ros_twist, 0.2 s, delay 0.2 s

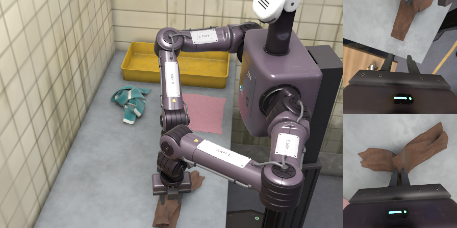R 388 68 74, 0 0 -100, 71 70 0, 8. L 415 274 214, 0 -18 -98, -100 0 0, 39. Base. Camera 508 1128 1266, -8 -77 -64, -99 11 0

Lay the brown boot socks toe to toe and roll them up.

right_twist: {linear: {x: 0.019, y: 0.126, z: 0.183}, angular: {x: 0.13, y: -0.11, z: 0.00}}
right_gripper: {position: 0.008}
left_twist: {linear: {x: 0.000, y: 0.000, z: 0.000}, angular: {x: 0.00, y: 0.00, z: 0.00}}
left_gripper: {position: 0.039}
cmd_vel: {linear: {x: 0.000, y: 0.000}, angular: {z: 0.00}}
